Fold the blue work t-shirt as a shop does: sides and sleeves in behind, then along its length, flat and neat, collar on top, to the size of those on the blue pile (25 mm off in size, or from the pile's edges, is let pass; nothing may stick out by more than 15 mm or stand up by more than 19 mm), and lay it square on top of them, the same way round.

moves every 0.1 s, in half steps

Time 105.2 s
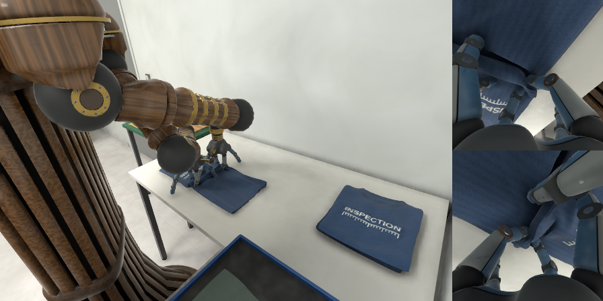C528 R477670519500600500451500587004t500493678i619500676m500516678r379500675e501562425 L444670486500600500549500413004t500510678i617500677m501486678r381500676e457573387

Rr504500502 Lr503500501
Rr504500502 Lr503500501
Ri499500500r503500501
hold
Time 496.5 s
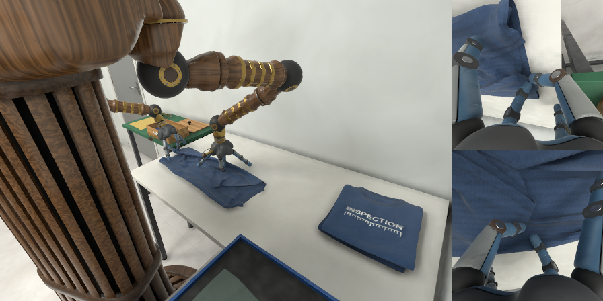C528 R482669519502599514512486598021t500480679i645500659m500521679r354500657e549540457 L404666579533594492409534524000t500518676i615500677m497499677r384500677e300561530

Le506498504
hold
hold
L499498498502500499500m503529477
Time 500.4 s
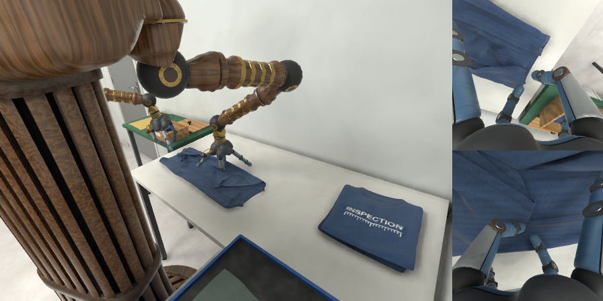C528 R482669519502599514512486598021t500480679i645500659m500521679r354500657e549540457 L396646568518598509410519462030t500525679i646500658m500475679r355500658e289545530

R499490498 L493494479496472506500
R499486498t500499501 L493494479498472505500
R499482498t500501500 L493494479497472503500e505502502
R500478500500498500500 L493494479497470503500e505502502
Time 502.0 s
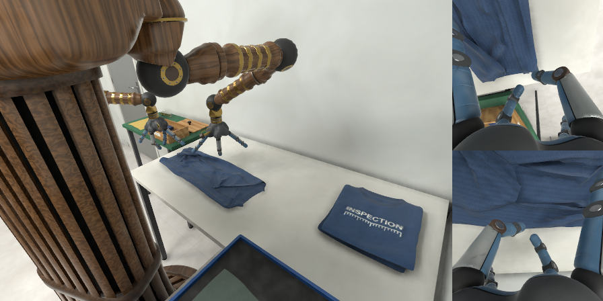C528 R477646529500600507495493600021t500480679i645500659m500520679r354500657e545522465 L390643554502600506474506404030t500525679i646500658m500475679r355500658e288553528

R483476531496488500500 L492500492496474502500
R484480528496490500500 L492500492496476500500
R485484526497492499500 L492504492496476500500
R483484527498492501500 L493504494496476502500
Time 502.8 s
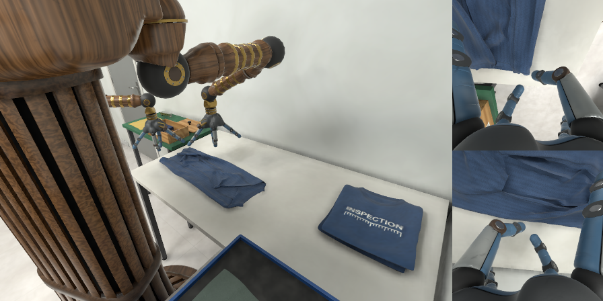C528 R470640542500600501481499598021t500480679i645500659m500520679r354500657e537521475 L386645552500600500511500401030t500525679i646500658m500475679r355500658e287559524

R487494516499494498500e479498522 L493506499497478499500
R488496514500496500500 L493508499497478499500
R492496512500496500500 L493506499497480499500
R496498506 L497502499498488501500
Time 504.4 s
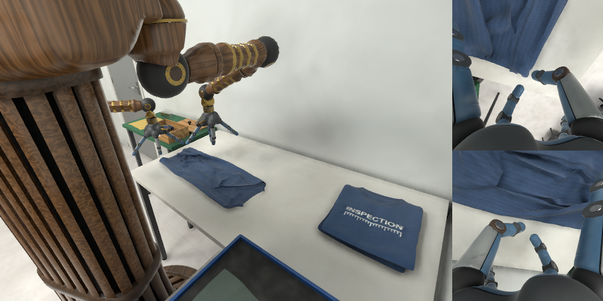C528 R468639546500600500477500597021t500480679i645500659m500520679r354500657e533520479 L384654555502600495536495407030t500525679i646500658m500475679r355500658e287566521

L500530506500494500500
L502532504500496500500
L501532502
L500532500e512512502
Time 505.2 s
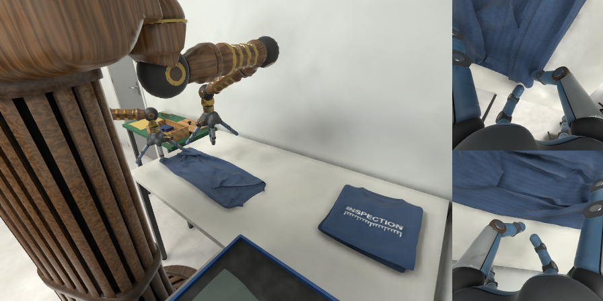C528 R468639546500600500477500597021t500480679i645500659m500520679r354500657e533520479 L385668557503600495539494408030t500525679i646500658m500475679r355500658e290573519

L501518497
L501512497
hold
hold
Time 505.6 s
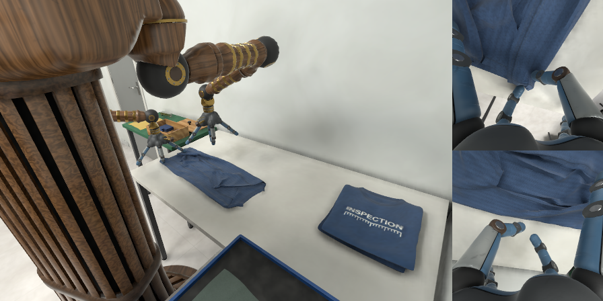C528 R468639546500600500477500597021t500480679i645500659m500520679r354500657e533520479 L385670557503600495539494408029t500524678i646500658m500476679r355500658e290574518

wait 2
Lt500497501m500504501
Lt500496500m500504500
Lt500496500m500504500
Lt500496500m500505500
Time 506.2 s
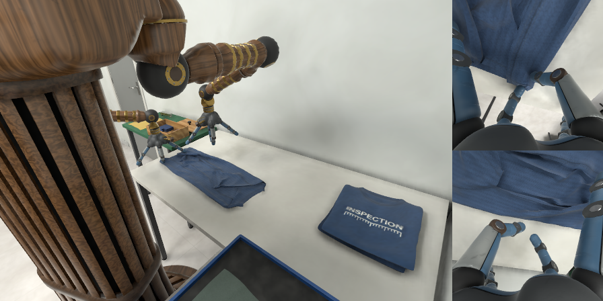C528 R468639546500600500477500597021t500480679i645500659m500520679r354500657e533521479 L385670556503600495539494408021t500520678i646500658m500480679r355500658e290574518

Lt500496500
L499504498m500504501
Lt500496501m500505500
Lm500505500
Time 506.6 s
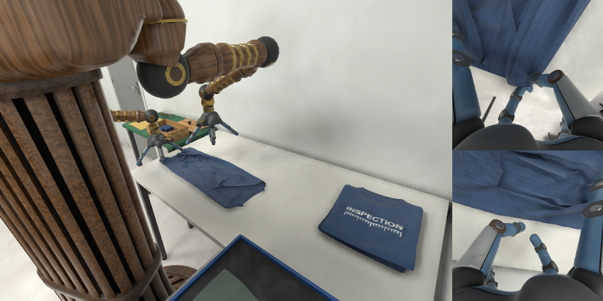C528 R468639546500600500477500597021t500480679i645500659m500520679r354500657e533521479 L385670557503600495539494408012t500516678i646500658m500485679r355500658e290574518

Lt500499501m500505500
Lt500503500m500506499
Lm500506499
Lm500507499
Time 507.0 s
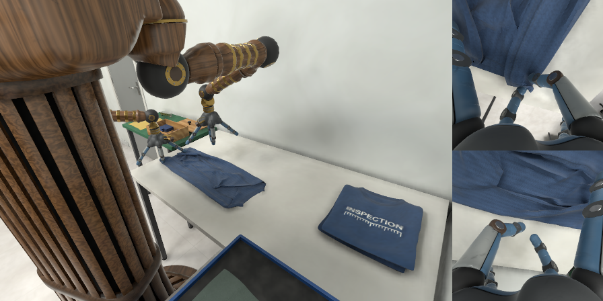C528 R468639546500600500477500597021t500480679i645500659m500520679r354500657e533521479 L385670557503600495539494408007t500516678i646500658m499489679r355500658e290574518

Lm501507501
Lm501507501
Lt500499499m501508499
Lt500489494i498500502m501516488r504500503
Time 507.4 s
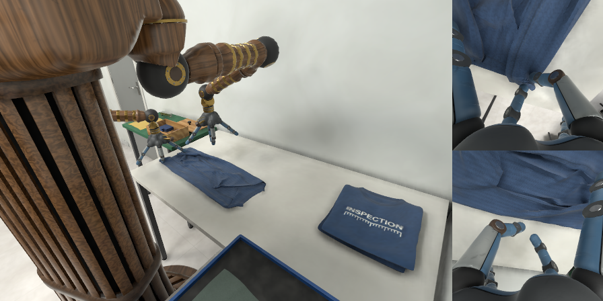C528 R468639546500600500477500597021t500480679i645500659m500520679r354500657e533521479 L385670557503600495539495408004t500519679i646500658m500495681r355500658e290574518

Lt500480489i494500505m500527478r508500506
Lt500476485i490500508m501532472
Lm501532473r508500506
Lt500479487i492500506r508500506
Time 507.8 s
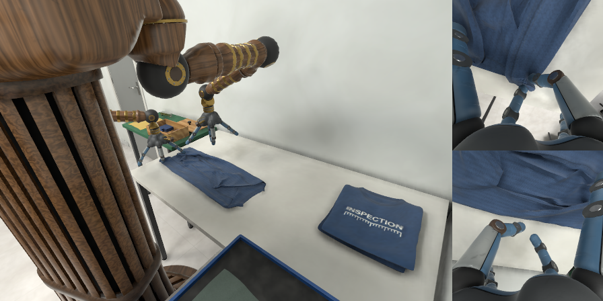C528 R468639546500600500477500597021t500480679i645500659m500520679r354500657e533521479 L385670557503600495539494408000t500515677i638500664m499495679r362500664e290574518

Li492500506r508500505
Li492500505m501533474r508500505
Li492500505r508500505
Li493500504r507500504
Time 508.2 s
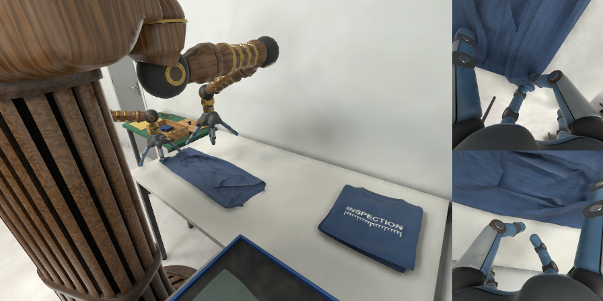C528 R468639546500600500477500597021t500480679i645500659m500520679r354500657e533521479 L385670557503600495539494408000t500515677i629500671m499495679r372500670e290574518

Li492500505r507500504
Li493500504r507500504
Li494500503r506500503
Li497500501r506500503
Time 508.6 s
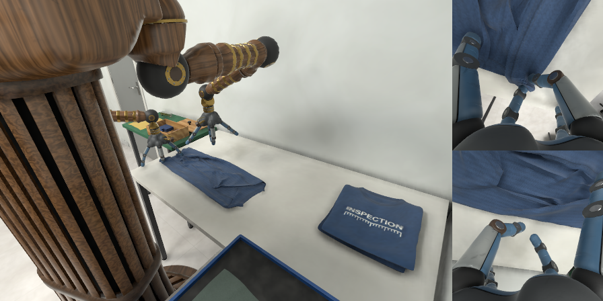C528 R468639546500600500477500597021t500480679i645500659m500520679r354500657e533521479 L385670557503600495539494408000t500515677i621500675m499495679r380500675e290574518

Li497500501
Li497500501r503500502
Li496500502
Li496500502
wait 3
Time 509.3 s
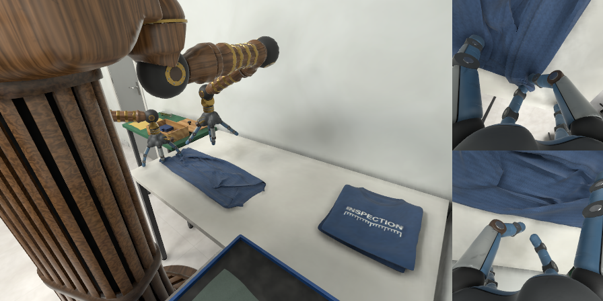C528 R468639546500600500477500597021t500480679i645500659m500520679r354500657e533521479 L385670557503600495539494408000t500515677i617500677m499495679r384500677e290574518

R498498505t500498500m500502500 L500500496503502501500
R497500514t500492500m500507500 L500496496507506501500
R495500519t500489500m500511500 L498490496512508502500
R492498523 L498486496514510503500
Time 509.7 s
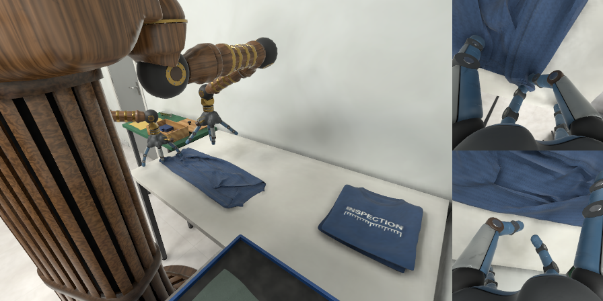C528 R467639549500600500477500597033t500473679i645500659m500525679r354500657e531522480 L385669557502600500535499406000t500514677i616500677m499494679r384500677e289574518

R488498524m500506500 L500484494514512503500
R487500527500498500500 L500484494516514502500
R485502532 L500486494520516500500e488484503
R482502536 L500488494522516500500
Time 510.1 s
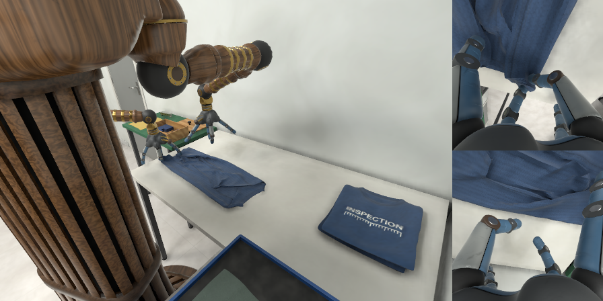C528 R464639555500600500476500597043t500469679i645500659m500531679r354500657e527524484 L385666556502599512525511404000t500514677i616500677m499494679r384500677e286571518

R474502537e458514530 L498490494522516500500
R470502536e458510529 L498492494522518500500
R463502537502498499500e452516531 L498494494523518499500
R458504539e445522534 L498494494525518498500
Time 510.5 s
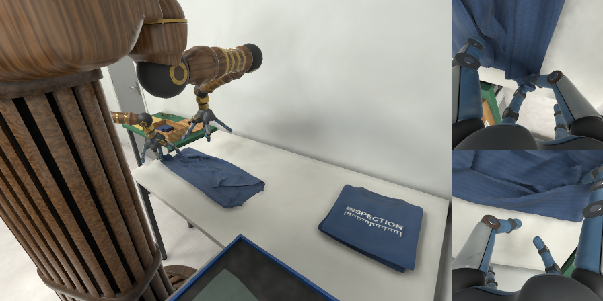C528 R458640564500600499476501597043t500469679i645500659m500531679r354500657e518526490 L384665556505596528513527405000t500514677i616500677m499494679r384500677e282569516

R449508545500498500500e433524537 L499496492523518497500
R445512549 L497496493523516497500
R439516551500498500500 L498496494520516496500
R438516550499498498500 L500498494518514497500
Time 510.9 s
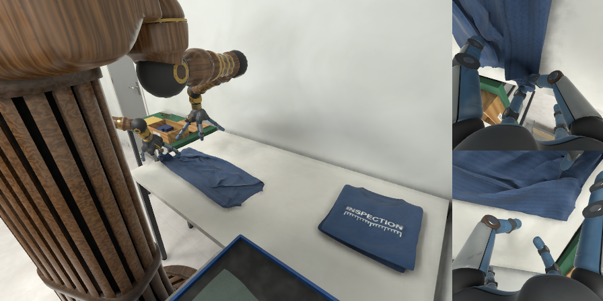C528 R446643576500600498474502597043t500469679i645500659m500531679r354500657e502532498 L384664556512590542502543410000t500514677i616500677m499494679r384500677e277569512

R441518544e404532534 L498498496516512496500
R445520540500500500500 L500498496514510496500
R455520532500500500500 L498498496508506499500
R462518524
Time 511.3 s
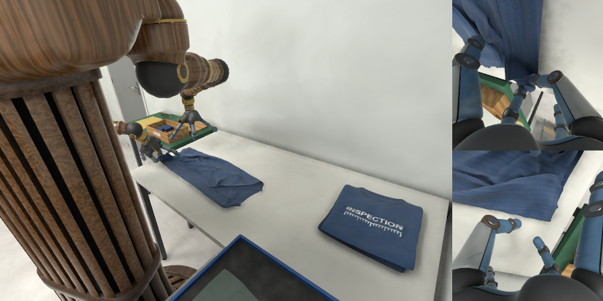C528 R434648585501600496474504596043t500469679i645500659m500531679r354500657e484539504 L384664556518585550496551414000t500514677i616500677m499494679r384500677e274570509

R466520517501500497500
R468522511499500498500
R471522508
R474520504500500500500
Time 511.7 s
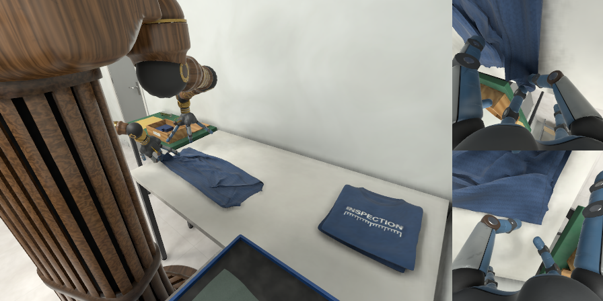C528 R426653589501600494474506596043t500469679i645500659m500531679r354500657e470545505 L384664556518585550496551414000t500514677i616500677m499494679r384500677e274570509

R478520500
R481518497500500500500
R486514497
R487514495499500498500
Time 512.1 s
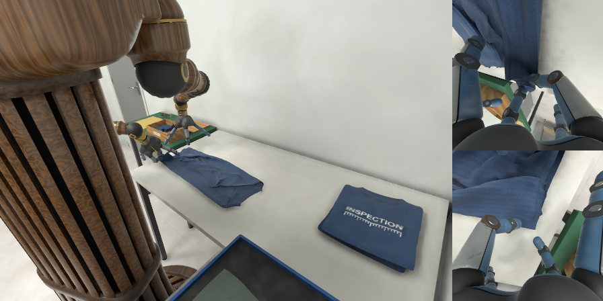C528 R422657589501600493474507596043t500469679i645500659m500531679r354500657e462549505 L384664556518585550496551414000t500514677i616500677m499494679r384500677e274570509

hold
hold
R503496497
hold
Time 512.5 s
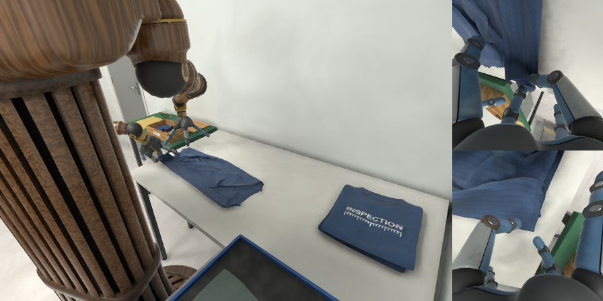C528 R421658589502600493474508596043t500469679i645500659m500531679r354500657e460550505 L383664556518585550496551414000t500514677i616500677m499494679r384500677e274570509

hold
hold
R502496495
hold
R502496495
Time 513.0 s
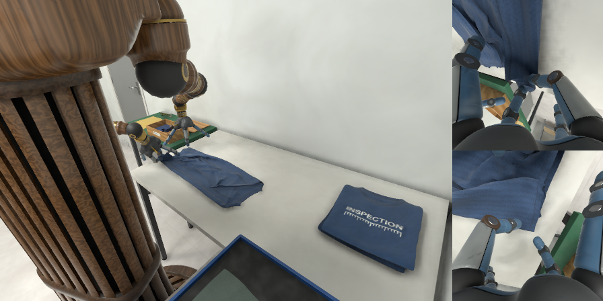C528 R421658589502600493474507596043t500469679i645500659m500531679r354500657e460550505 L383664556518585550496551414000t500514677i616500677m499494679r384500677e274570509

hold
hold
R498502496
R496506495
R495512493
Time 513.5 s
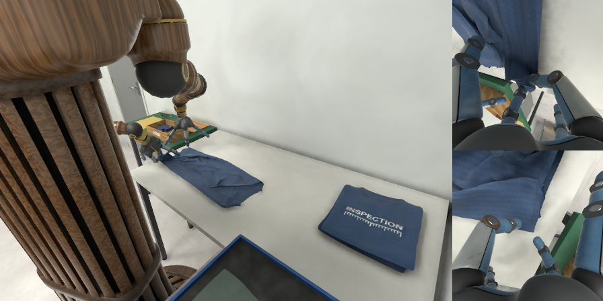C528 R420659589502600493474508596043t500469679i645500659m500531679r354500657e459551505 L384664556518585550496551414000t500514677i616500677m499494679r384500677e274570509

R494516496
R494518496
R493518494
R495520493
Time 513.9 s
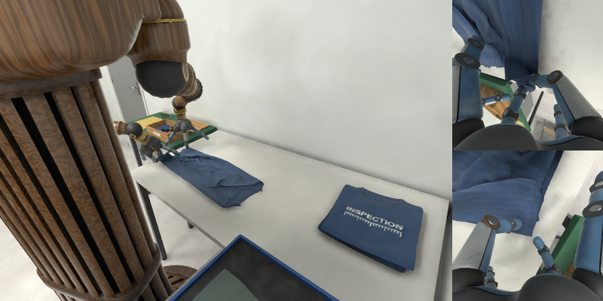C528 R419664589502600493474508596043t500469679i645500659m500531679r354500657e454554504 L383664556518585550496551414000t500514677i616500677m499494679r384500677e274570509

R497520493
R500518494503500501500
R500516494
R501514493
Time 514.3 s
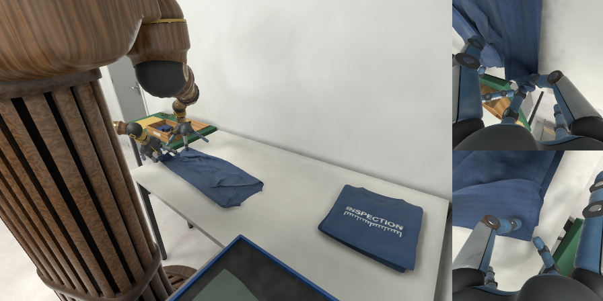C528 R418669589502600493474507596043t500469679i645500659m500531679r354500657e450558502 L384664556518585550496551414000t500514677i616500677m499494679r384500677e274570509

R500510494502500499500
hold
R501500493
hold
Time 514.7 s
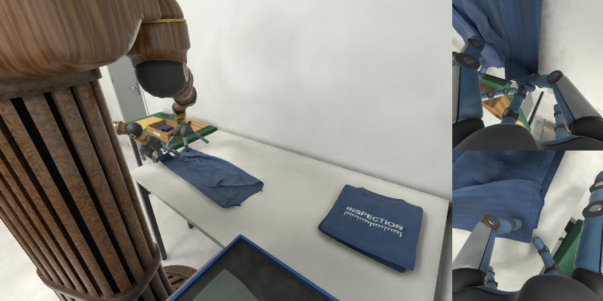C528 R418670589502600494474507596042t500469679i645500659m500531679r354500657e447559502 L383664555518585550496551414000t500514677i616500677m499494679r384500677e274570509

hold
hold
Rt500505499i501500499m500496500
Rt500506500
Rm500495500
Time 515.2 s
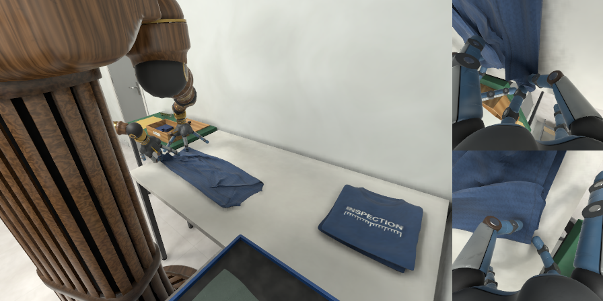C528 R418670589502600494474506596035t500473679i644500659m500527678r354500657e447559502 L384664556518585550496551414000t500514677i616500677m499494679r384500677e274570509

Rt500504500m500496500
Rt500505500m500496500
Rt500505500m500495500
Rt500504500
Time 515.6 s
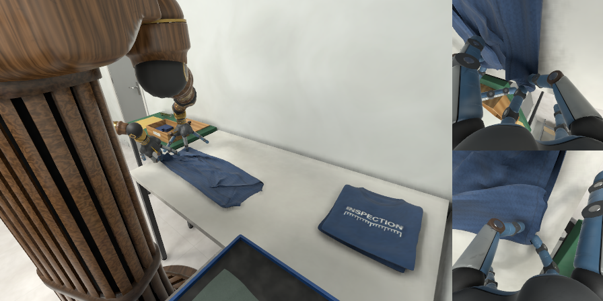C528 R418670589502600494474507596024t500479679i644500660m500523679r354500657e447559501 L384664556518585550496551414000t500514677i616500677m499494679r384500677e274570509

Rt500504500m500495500
Rt500504500m500495500
Rt500504500m500495500
Rt500504500m500495500
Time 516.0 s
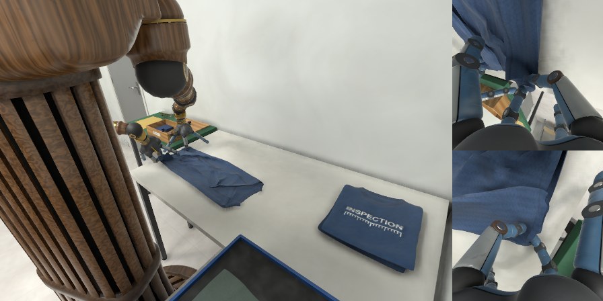C528 R418670589502600494474507596014t500484678i644500660m500518679r354500657e447559502 L384664556518585550496551414000t500514677i616500677m499494679r384500677e274570509

Rt500504501m500495500
Rt500504501m500495500
Rt500504501m500494500
Rt500499500m500494500
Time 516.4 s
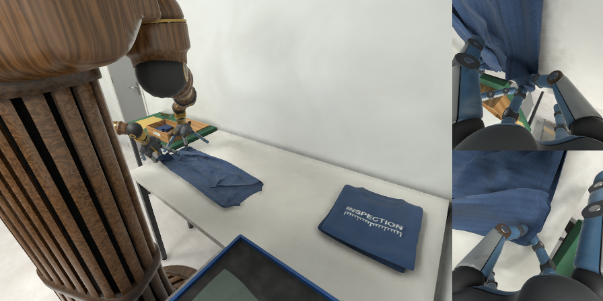C528 R418670589502600494474507596006t500488679i644500660m500513680r354500657e447559502 L383664555518585550496551414000t500514677i616500677m499494679r384500677e274570509

Rm500494499
Rm500492501
Rt500498500m500492500
Rm500492500
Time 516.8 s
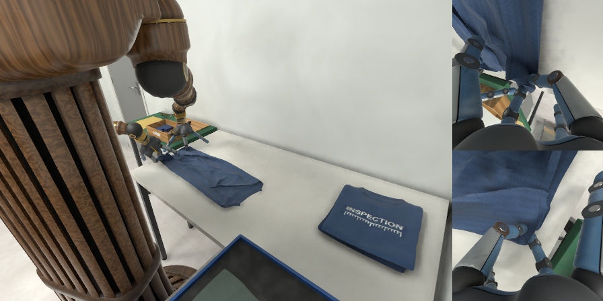C528 R418670589502600494474506596001t500485679i644500660m500505681r354500657e447559502 L383664556518585550496551414000t500514677i616500677m499494679r384500677e274570509

Rt500508496i501500499m500489491r503500502
Rt500517491i497500502m500478482r506500505
Rt500525485i494500505m500468471r507500506
Rt500522486i492500507m500467473r508500506
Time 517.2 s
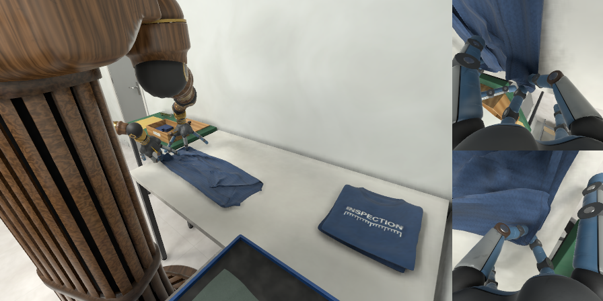C528 R418670589502600494474507596000t500489678i637500665m501506679r359500662e447559502 L384664556518585550496551414000t500514677i616500677m499494679r384500677e274570509

Ri494500505r508500506
Ri495500504r508500506
Ri495500503r508500505
Rr508500505
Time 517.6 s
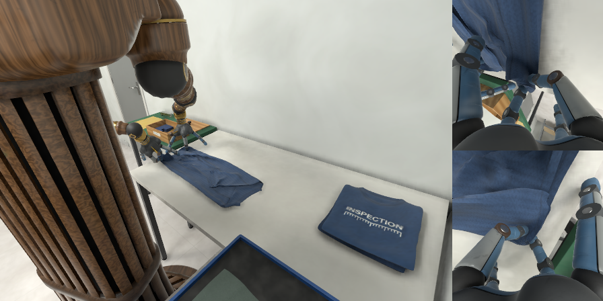C528 R418670589502600494474506596000t500489677i630500670m501506679r369500669e447559502 L383664556518585550496551414000t500514677i616500677m499494679r384500677e274570509

Ri498500501r508500505
Ri495500503r508500505
Ri494500504r509500505
Rr507500504
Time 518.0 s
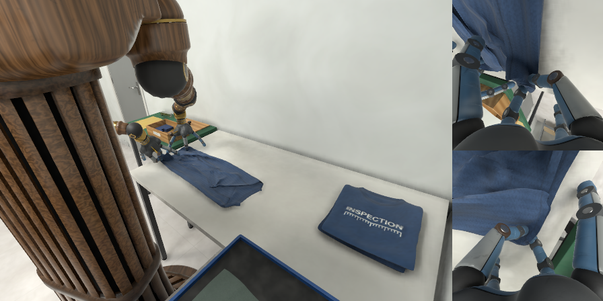C528 R418670589502600494474507596000t500489677i625500673m501506679r379500675e447559502 L383664556518585550496551414000t500514677i616500677m499494679r384500677e274570509

Rr505500502
Ri499500500r504500501
Ri501500499
Ri501500499r502500501
Ri498500501
hold
Ri497500502
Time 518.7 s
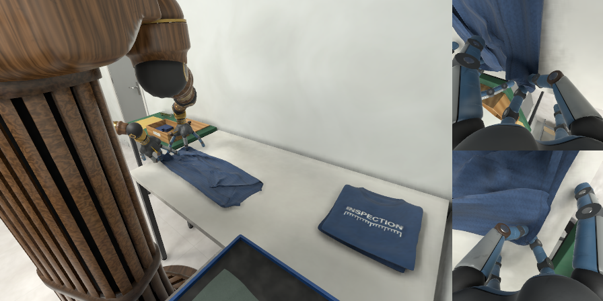C528 R418670589502600494474507596000t500489677i622500675m501506679r385500677e447559502 L383664556518585550496551414000t500514677i616500677m499494679r384500677e274570509

Ri497500501
Ri498500500
Ri499500500
Ri497500501
Ri496500502
R501496493
R503490492 L503498497497500499500
